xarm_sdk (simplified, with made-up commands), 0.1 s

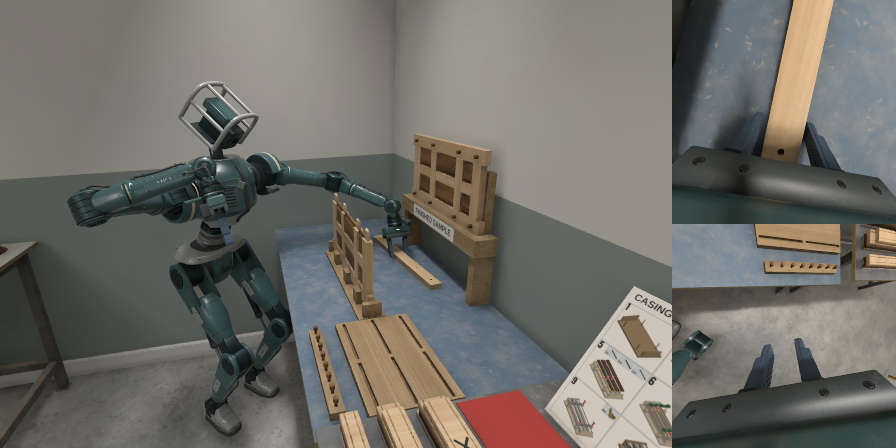R 395 -301 310, 41 -10 -91, 73 -56 40, 30. L 571 454 15, 26 -22 -94, -63 -78 1, 56. Base. Camera 1199 -953 692, -53 78 -33, 83 55 -3
right.set_servo_cartesian([395.0, -301.1, 309.6, 156.3, -8.8, 56.6])
right.set_gripper_position(232)
left.set_servo_cartesian([571.1, 454.2, 15.4, 179.6, -20.2, -38.9])
left.set_gripper_position(434)
base.move(0.0, 0.0, 0.0)

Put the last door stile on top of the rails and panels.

left.set_servo_cartesian([571.1, 454.1, 15.4, 179.6, -20.2, -38.9])
left.set_gripper_position(125)
base.move(0.0, -0.3, 0.0)
